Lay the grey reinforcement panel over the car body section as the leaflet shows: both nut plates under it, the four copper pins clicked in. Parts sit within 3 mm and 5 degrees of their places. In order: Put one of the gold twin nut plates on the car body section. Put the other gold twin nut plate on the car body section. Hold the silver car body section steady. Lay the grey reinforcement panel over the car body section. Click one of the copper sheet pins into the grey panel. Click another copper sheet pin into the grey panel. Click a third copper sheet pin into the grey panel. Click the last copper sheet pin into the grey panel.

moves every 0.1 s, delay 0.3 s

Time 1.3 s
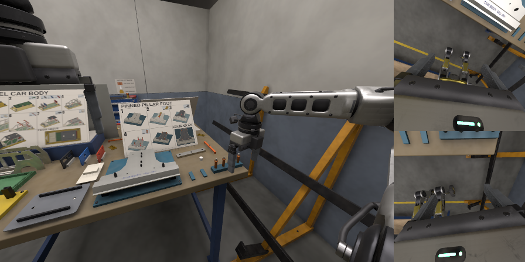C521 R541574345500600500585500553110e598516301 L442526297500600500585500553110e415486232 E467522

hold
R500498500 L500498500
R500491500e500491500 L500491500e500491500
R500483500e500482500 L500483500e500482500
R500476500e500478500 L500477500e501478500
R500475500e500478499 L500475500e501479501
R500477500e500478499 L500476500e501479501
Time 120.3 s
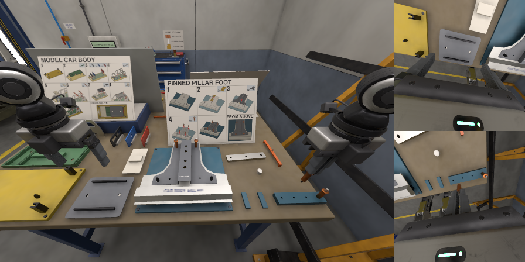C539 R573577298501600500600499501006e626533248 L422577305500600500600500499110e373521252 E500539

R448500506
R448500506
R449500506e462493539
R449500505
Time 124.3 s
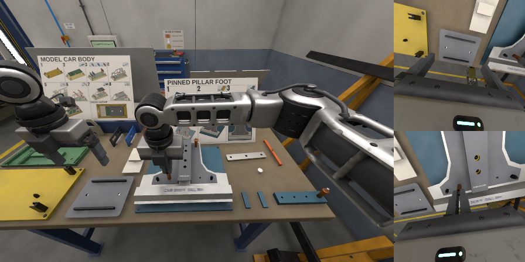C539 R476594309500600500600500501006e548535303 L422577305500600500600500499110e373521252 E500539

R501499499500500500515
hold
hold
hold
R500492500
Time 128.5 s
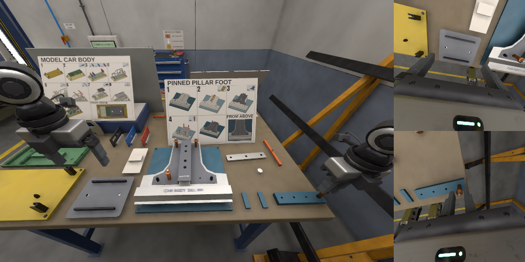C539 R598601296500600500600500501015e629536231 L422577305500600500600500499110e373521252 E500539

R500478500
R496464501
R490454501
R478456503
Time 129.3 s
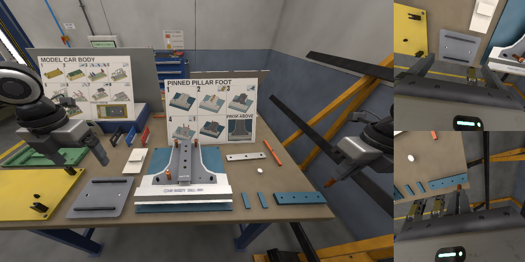C539 R593582297500600500600500501006e628535234 L422577305500600500600500499110e373521252 E500539

R445501506
R446500507
R446500507e473492547
R446500507
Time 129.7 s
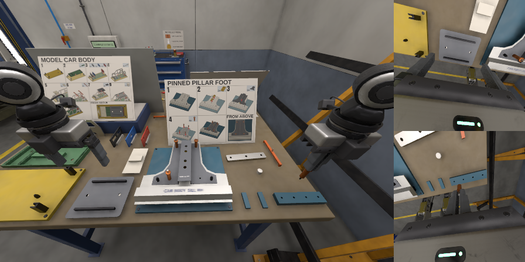C539 R572577300500600500600500501006e625532252 L422577305500600500600500499110e373521252 E500539

R446500507
R445500507
R445500507
R446500507
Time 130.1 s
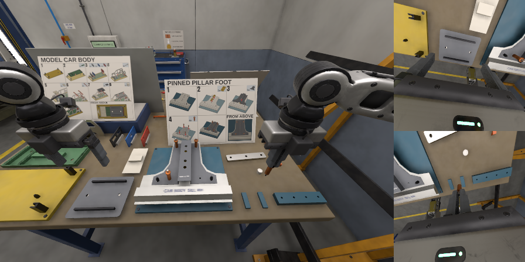C539 R548577303500600500600500501006e613529274 L422577305500600500600500499110e373521252 E500539

R446500507e453494528
R449504507
R453510507
R465519505
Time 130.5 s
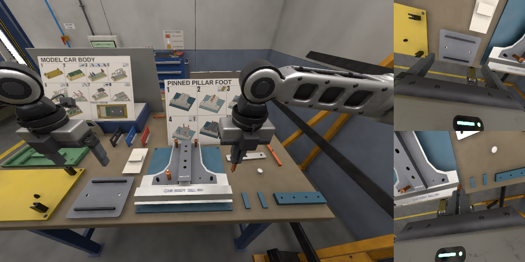C539 R524577306500600500600500501006e594528291 L422577305500600500600500499110e373521252 E500539

R482525502
R495522501
R500511501
hold
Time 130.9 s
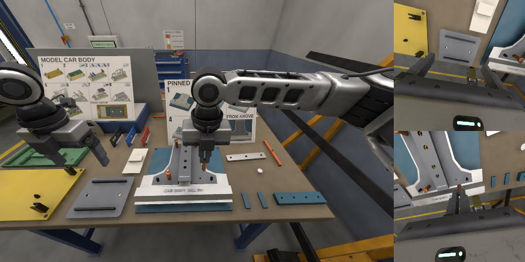C539 R504581309500600500600500501006e575529300 L422577305500600500600500499110e373521252 E500539

hold
hold
hold
hold
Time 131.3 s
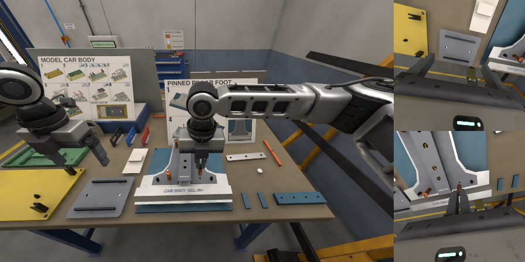C539 R502587310500600500600500501006e574532300 L422577305500600500600500499110e373521252 E500539

hold
R501506500
R501511500
R501512500
R500510500
R500509500
R500511500
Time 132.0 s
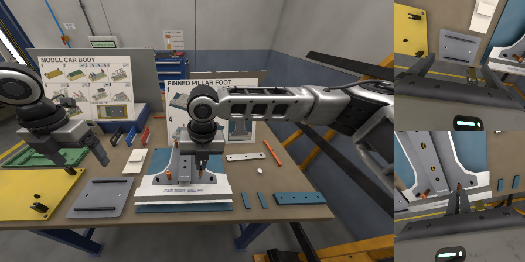C539 R503590310500600500600500501006e574533300 L422577305500600500600500499110e373521252 E500539

R500513500
R501515500
R501513500
R501511500
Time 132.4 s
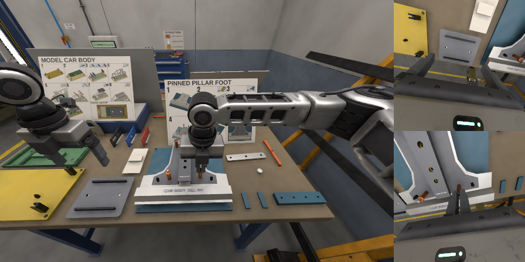C539 R502593310499600500600501501006e574535300 L422577305500600500600500499110e373522252 E500539

R501507500
R501504500
R501501500e500497501
R501498500e499495500
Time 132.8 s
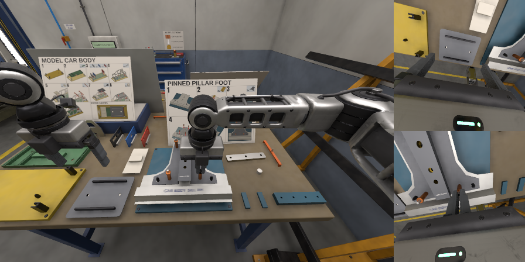C538 R502594310499600501600501501006e574536301 L422577305500600500600500499110e373522252 E500539

hold
hold
hold
R501498500500500499535
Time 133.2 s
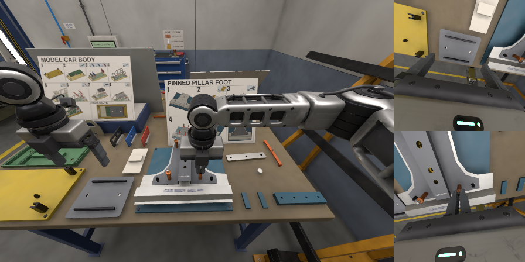C539 R502594310499600500600501501006e574535300 L422577305500600500600500499110e373521252 E500539

hold
R500498499500500500500
hold
R501493500
R502479500
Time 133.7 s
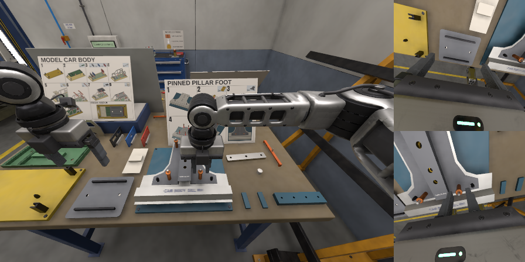C539 R503594310500600500600500501041e574535300 L422577305500600500600500499110e373521252 E500539

R512472500
R530476500
R544485500
R551493499
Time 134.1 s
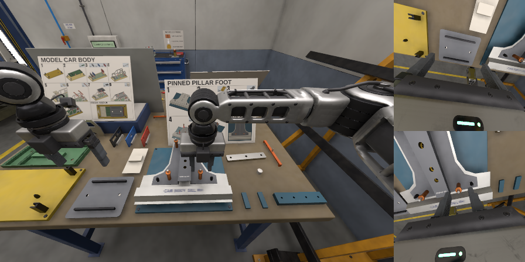C539 R503589310500600500600500501041e575533300 L422577305500600500600500499110e373521252 E500539

R553499499500501499500e547500474
R552501499e544500471
R552500500e541501468
R553500500e538502465
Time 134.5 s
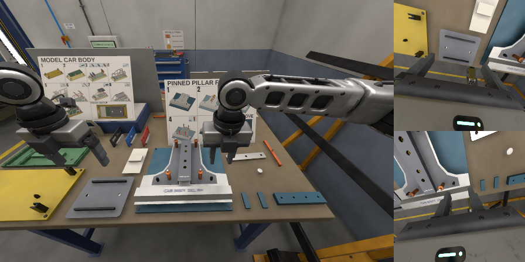C539 R520582309500600500600500501041e591530293 L422577305500600500600500499110e373521252 E500539

R547500499
R537500499500501500500
R524500500
R511500500
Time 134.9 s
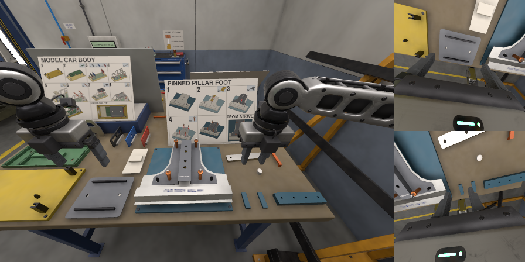C539 R543582309500600500600500500041e609531279 L422577305500600500600500499110e373522252 E500539

hold
hold
hold
hold
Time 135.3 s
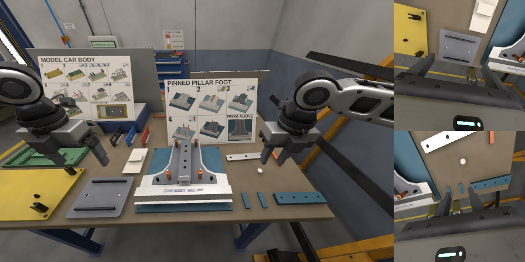C539 R555582308500600500600500499041e616532270 L422577305500600500600500499110e373521252 E500539

hold
hold
hold
hold
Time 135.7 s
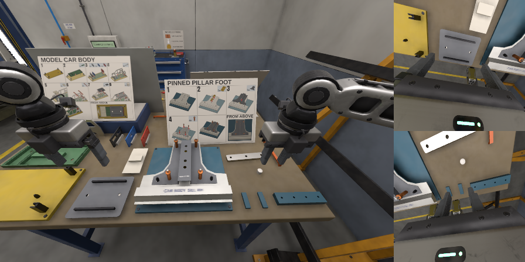C539 R555582308500600500600500499041e616531270 L422577305500600500600500499110e373521252 E500539

hold
hold
hold
hold
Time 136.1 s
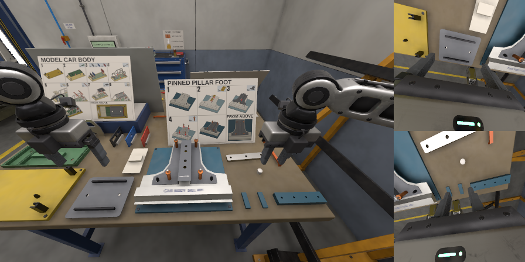C539 R555582308500600500600500499041e616531270 L422577305500600500600500499110e373521252 E500539

done
